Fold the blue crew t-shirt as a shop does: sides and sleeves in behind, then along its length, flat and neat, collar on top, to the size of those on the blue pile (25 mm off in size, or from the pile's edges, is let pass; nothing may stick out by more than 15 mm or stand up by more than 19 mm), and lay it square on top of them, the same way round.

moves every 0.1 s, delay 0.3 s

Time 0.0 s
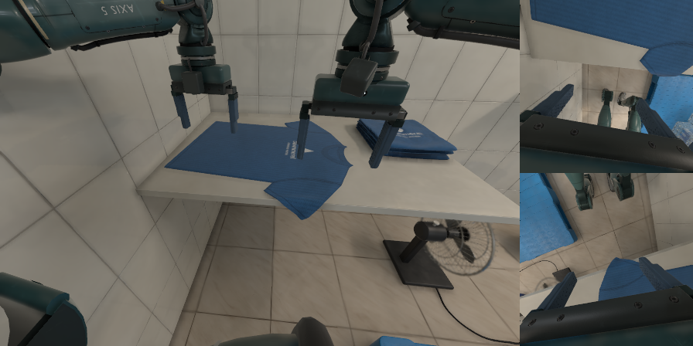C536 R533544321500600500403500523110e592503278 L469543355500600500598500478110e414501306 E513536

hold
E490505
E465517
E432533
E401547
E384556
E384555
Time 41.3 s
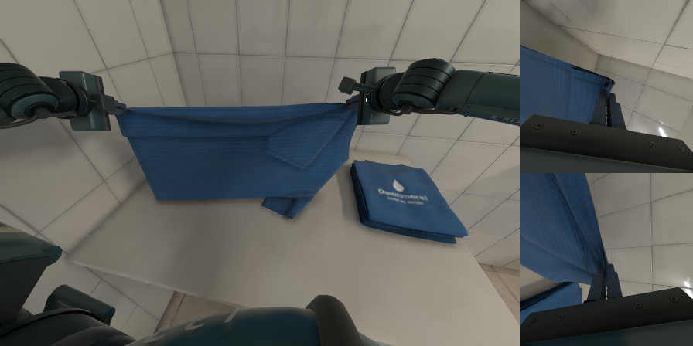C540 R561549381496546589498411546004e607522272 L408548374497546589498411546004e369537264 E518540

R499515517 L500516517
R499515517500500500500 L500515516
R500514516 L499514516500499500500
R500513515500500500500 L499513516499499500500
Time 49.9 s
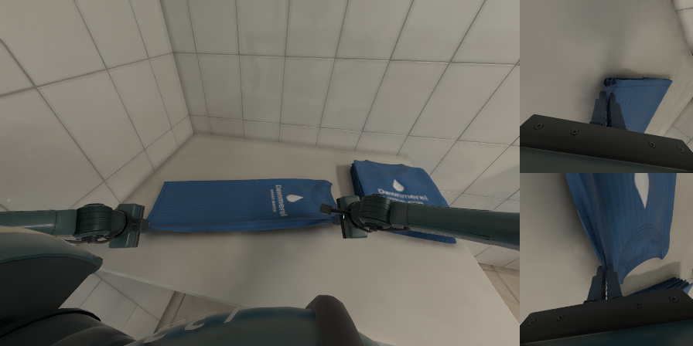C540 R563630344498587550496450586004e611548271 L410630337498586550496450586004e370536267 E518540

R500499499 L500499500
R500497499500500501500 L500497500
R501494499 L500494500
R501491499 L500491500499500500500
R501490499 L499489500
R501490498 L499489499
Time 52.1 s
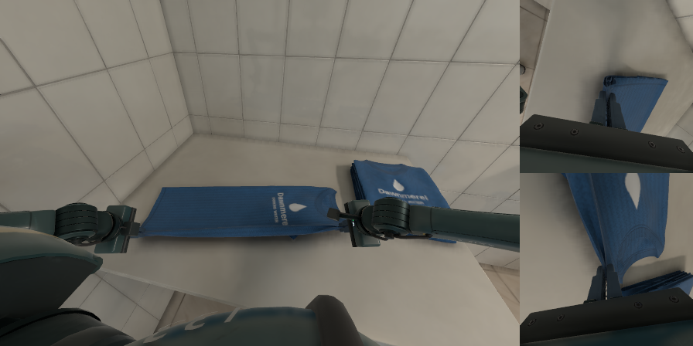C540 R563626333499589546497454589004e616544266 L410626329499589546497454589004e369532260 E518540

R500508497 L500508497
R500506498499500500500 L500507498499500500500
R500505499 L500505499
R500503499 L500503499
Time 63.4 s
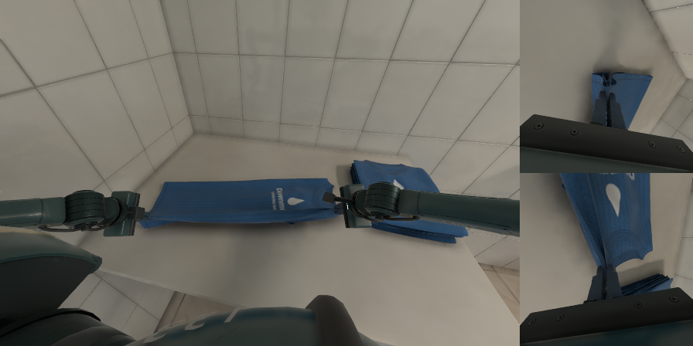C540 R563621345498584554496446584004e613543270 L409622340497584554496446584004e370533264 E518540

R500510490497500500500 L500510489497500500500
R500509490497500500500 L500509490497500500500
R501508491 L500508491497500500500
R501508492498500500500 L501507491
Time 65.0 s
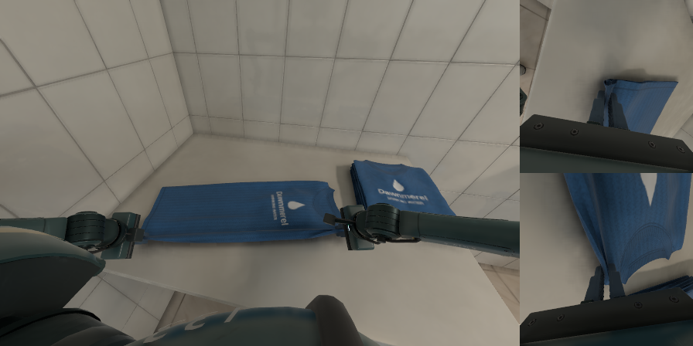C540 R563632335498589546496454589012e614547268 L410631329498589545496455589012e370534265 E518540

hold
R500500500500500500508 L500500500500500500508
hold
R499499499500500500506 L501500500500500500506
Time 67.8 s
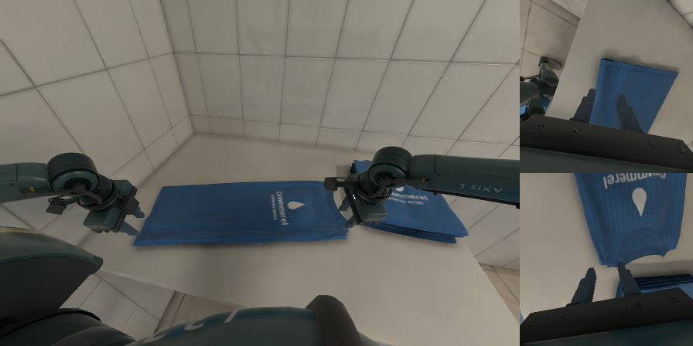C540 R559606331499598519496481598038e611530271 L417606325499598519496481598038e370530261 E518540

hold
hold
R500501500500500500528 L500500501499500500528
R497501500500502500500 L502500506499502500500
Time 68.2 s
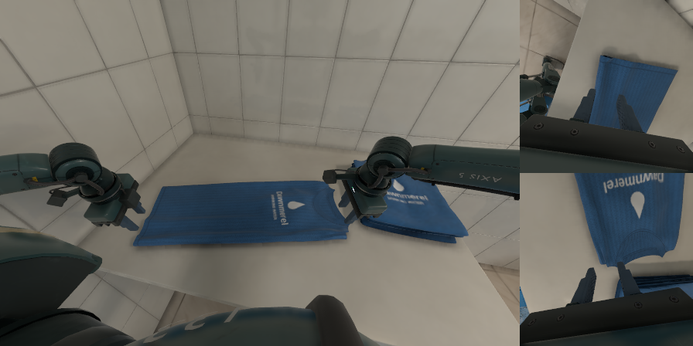C540 R558604331499598517496483598038e610529271 L418604326500598517496482598038e370530262 E518540

R494501500500504500500 L505500513500504500500
R492500499500505501500 L507501517500505500500
R491500499500506501500 L508501519499506500500
R490501499499507501500 L509500522499507501500
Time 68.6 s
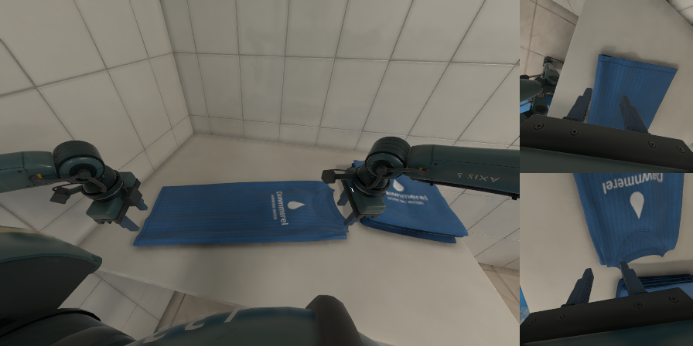C540 R557604331500598518499482598057e609529272 L419604329500599517499483599058e370532265 E518540

R489501499499508501500 L510501524499508501500
R487501499500508501500 L511501526499508500500
R486501499500509502500e490497508 L512501527499509500500
R485501499499510502500 L513501528499510500500
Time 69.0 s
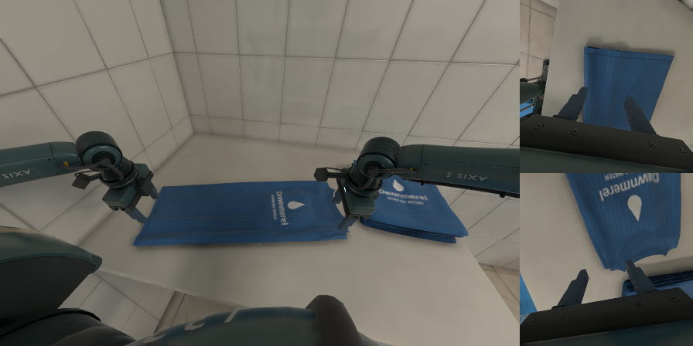C540 R553604330500599517509483598066e607529274 L422604338501599515509485598066e372538275 E518540

R485501500499510502500 L514501529499510501500
R484501500500510502500 L515501529499511501500
R483502499500511501500 L516501529499511500500
R482502499499512501500 L516501528499512500500e518510526
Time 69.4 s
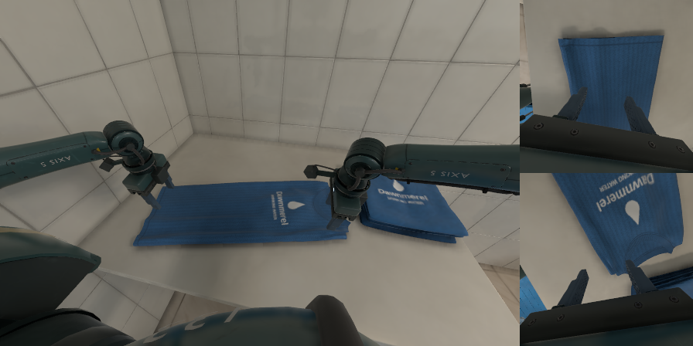C540 R546605330500599516524484596066e603528278 L428604350502599513524487596066e377546288 E518540

R481503499499512502500 L516501528499512501500
R481503499500512502500 L517501528499512501500
R481503500500513502500 L517502527499513501500
R480503500499513502500 L517502525499513500500
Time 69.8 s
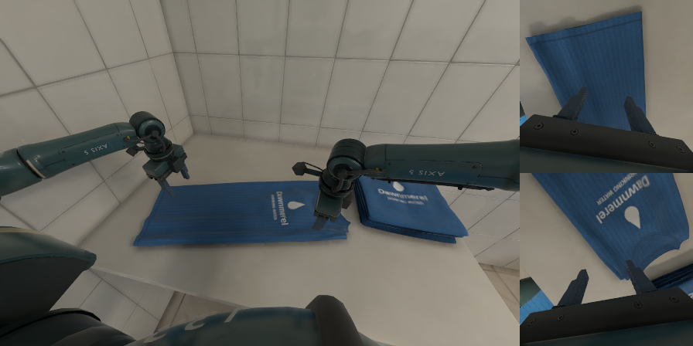C540 R538606330501599515541486590066e597529282 L435605363504599510541489591066e385551300 E518540

R479503500499513502500 L518502523499513500500
R479503500500513502500 L517503521499513501500
R479503500500513502500 L517503520499513501500
R479504501499513502500 L516502518499513501500
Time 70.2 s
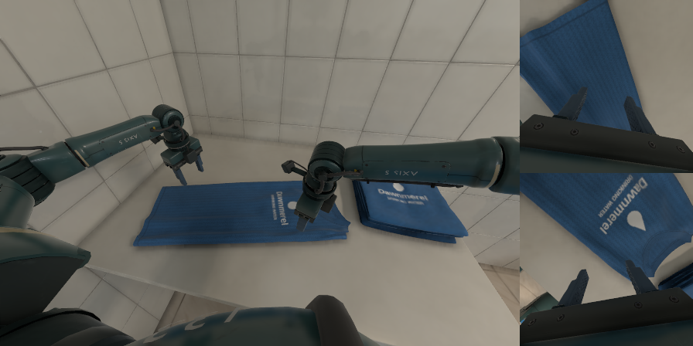C540 R529607330501599514558488580066e590530286 L443606374505600507558492581066e396555310 E518540

R479504501499513502500 L516502515499514500500
R479504500500513502500 L516502513499514500500
R479504500500513502500 L516503511498513501500
R479505501499513502500 L516504509498513501500
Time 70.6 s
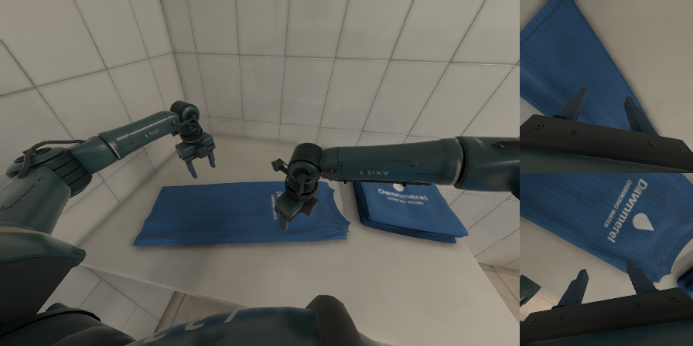C540 R520609330501599513574490567066e583532290 L450607382505600503574494567066e406556317 E518540

R479505501499513502500 L518506507499513500500
R480506501500512502500 L519506506499512500500
R480506501500512502500 L520507505499512501500
R481507502500512502500 L522508504499512501500
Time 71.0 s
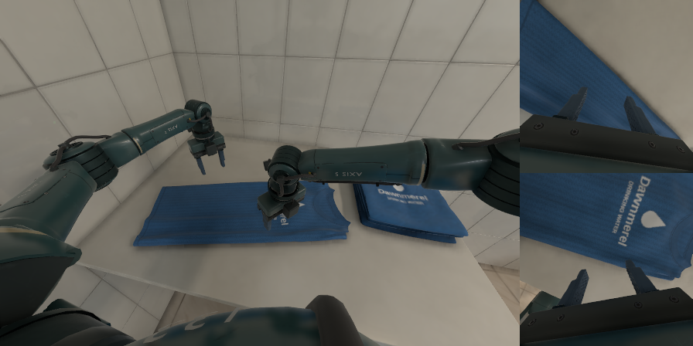C540 R511611331501599512586493551066e574535293 L457608386505600500586496551066e416556322 E518540

R481507502499511502500 L522509503499511500500
R481507501499511502500 L521509501499511500500
R482507501500510502500 L521509500499511501500
R483506502500509501500 L520509499499510501500
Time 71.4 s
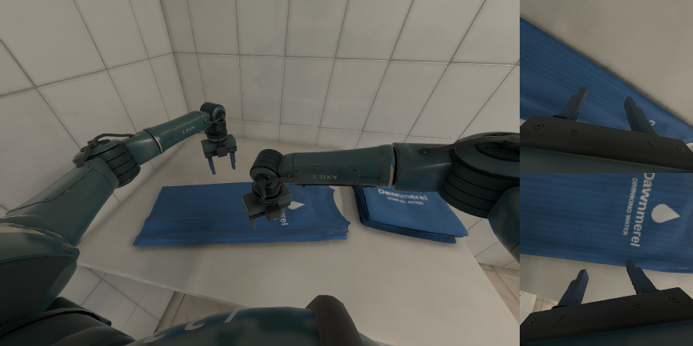C540 R502614331501599511594495534066e566538294 L466612388503600497594498535066e426557326 E518540

R485506502500509501500 L519509499499509500500
R485507501500509501500 L518509498499509500500
R486506501500508502500 L517508497499508500500
R488505501500507502500 L515507497499507500500
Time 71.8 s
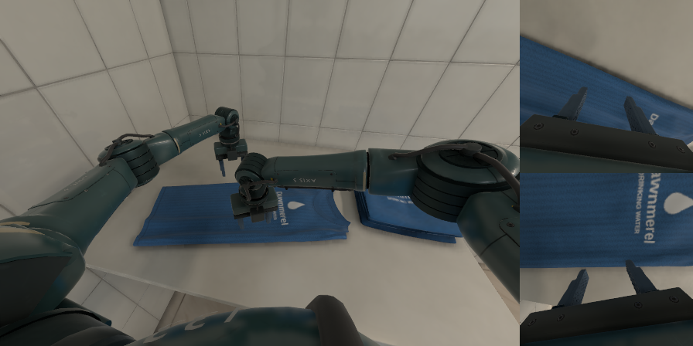C540 R495617332500599511598497520066e559541295 L475616388502600495598499520066e435558327 E518540

R489505501500507501500 L513506496499506500500
R491504501500506500500 L511505496499505501500
R493503501500504500500 L509505497500505501500
R496502501500502501500 L506503499500503500500
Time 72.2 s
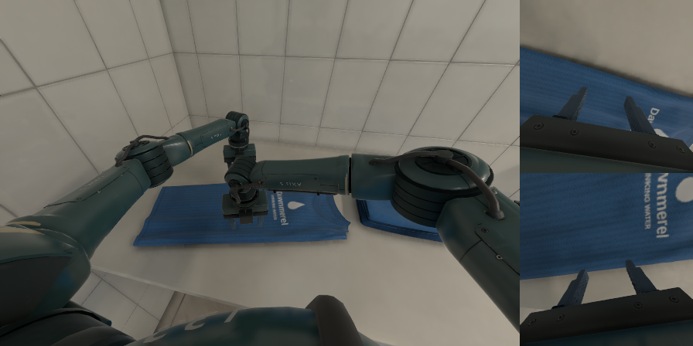C540 R489619332500599511600499508066e554543295 L482619387501600493600499509066e441559328 E518540

hold
hold
hold
R500504500 L500503500
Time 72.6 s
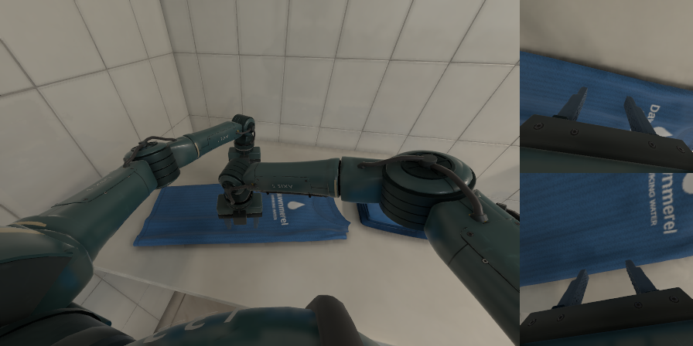C540 R487620333499599511600500504066e552544295 L485620386500600492600500504066e444560328 E518540

R501508500499500500500 L500507500
R501512501 L500512500
R502514501 L500513501
R502515500499500500500 L500514500
R502514501 L500514500501500500500
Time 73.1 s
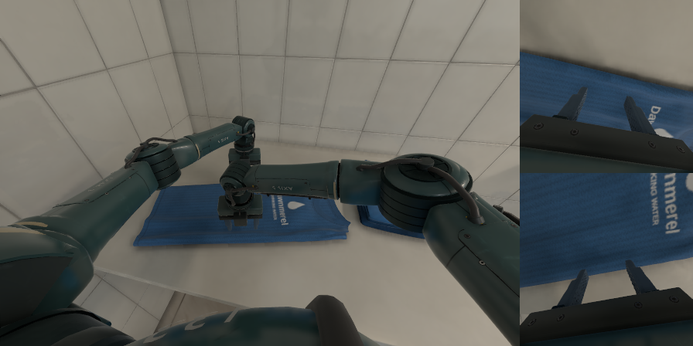C540 R488623333499600510600500504066e551546295 L485623386500600492600500505066e444561328 E518540

R501512501 L500512500
R501509500 L500509501
R501505500
L500501500
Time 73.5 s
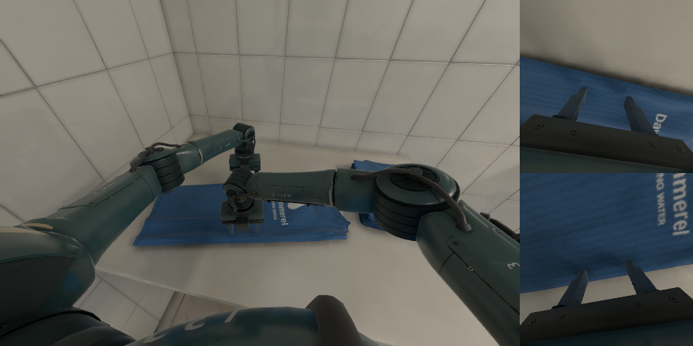C540 R488629333499600509600500504066e550550295 L485629386500600493600500505066e446563327 E518540

hold
hold
hold
R500501500 L500502500
R499503500 L500503500
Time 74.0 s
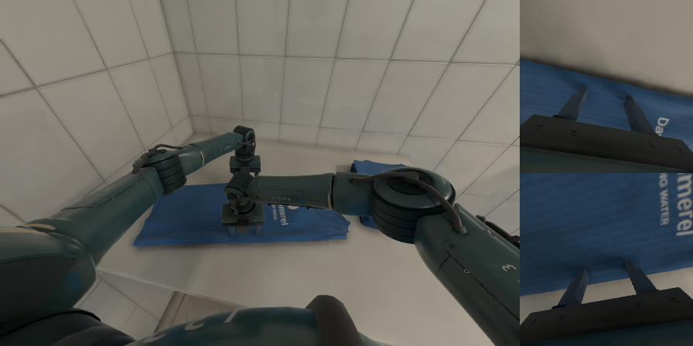C540 R489631333499600509600500504066e550551295 L485630387500600493600500505066e446564327 E518540

R499504500 L500504499
R500503500 L500504499
R500503500 L500504500
R500504501 L500504500
R500504500 L500504500
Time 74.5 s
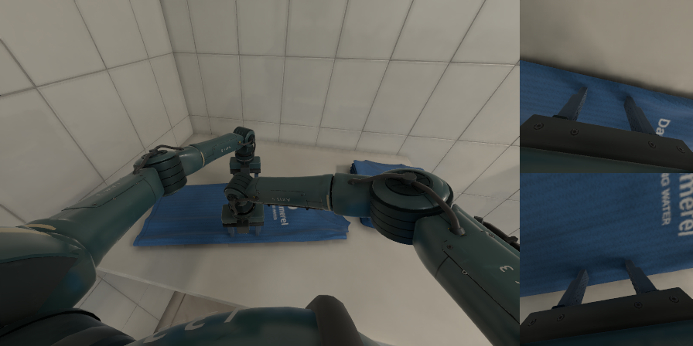C540 R488632333499600509600500504066e550551294 L485631386500600493600500505066e447564327 E518540

R500504500 L500504500
R500503500 L500504499
R500503501 L500504499
R500504501
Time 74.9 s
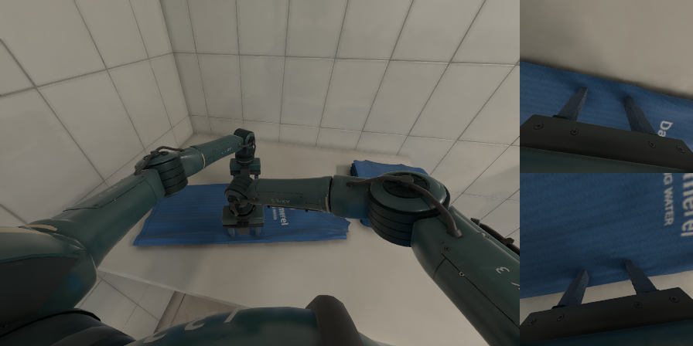C540 R488633333499600509600500504066e550553294 L485633387500600493600500505066e448565326 E518540

R500504501 L500504499
R500504500 L500505499
R500504500499500500500
hold
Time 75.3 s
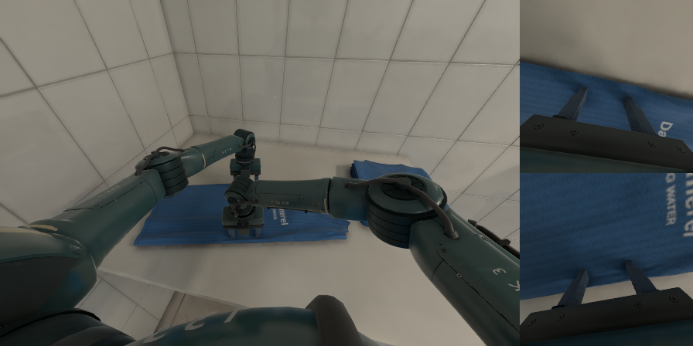C540 R488634334500600509600500504066e549553294 L485633387500600494600500505066e447565327 E518540

hold
R500504500500500500490 L500504499499500500490
R500503501500500500490 L500504499499500500490
hold
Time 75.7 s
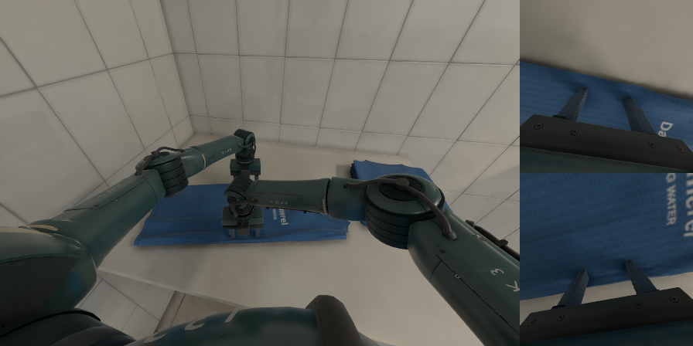C540 R488634334500600508600500504066e549553294 L485633387500600494600500505066e447565327 E518540

L499505500499500500503
R501504500500500500494 L499505500499500500494
L499504499500500500490
hold
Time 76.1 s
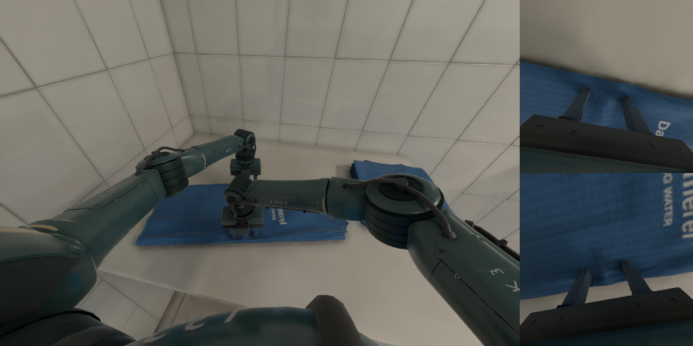C540 R488634334500600508600500504056e549553294 L485633387500600493600500505058e448565327 E518540

L499504500499500500503
R500504500500500500491 L499505500499500500494
L499505499499500500490
hold
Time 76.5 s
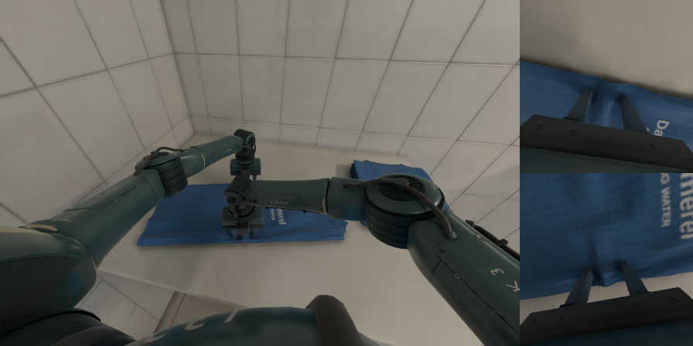C540 R488634334500600509600499504050e549553294 L485633387501600494600500505052e448565327 E518540

hold
R501504500499500501493 L499504500500500500493
hold
R501504500500500500500 L499505499
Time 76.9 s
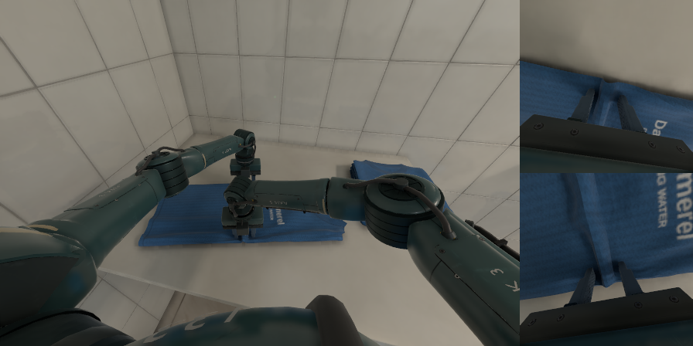C540 R488634334500600509600499504041e549553294 L485633387501600493600500505042e448565327 E518540

hold
R500504500500500500493 L499505500499500500493
hold
hold
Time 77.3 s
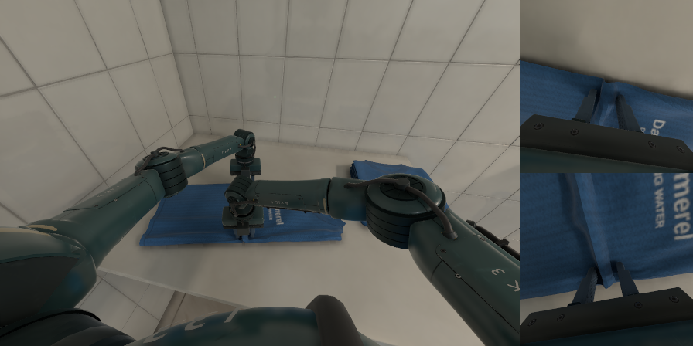C540 R488634334500600509600500505035e549553294 L485633387501600494600500505035e447565327 E518540

R501504500
R501504500499500500492 L499504499499500500492
hold
hold
